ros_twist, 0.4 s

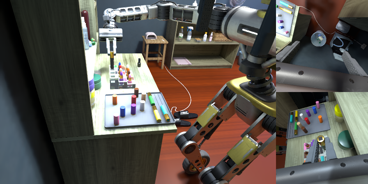R 514 -364 164, 14 75 -64, 98 -18 0, 17. L 460 241 407, 0 0 -100, 0 100 0, 110. Base. Camera 680 458 469, -30 -79 -53, -94 33 5

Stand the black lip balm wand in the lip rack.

right_twist: {linear: {x: 0.000, y: 0.000, z: -0.034}, angular: {x: 0.00, y: 0.00, z: 0.00}}
right_gripper: {position: 0.010}
left_twist: {linear: {x: 0.000, y: 0.000, z: 0.000}, angular: {x: 0.00, y: 0.00, z: 0.00}}
left_gripper: {position: 0.110}
cmd_vel: {linear: {x: 0.000, y: 0.000}, angular: {z: 0.000}}
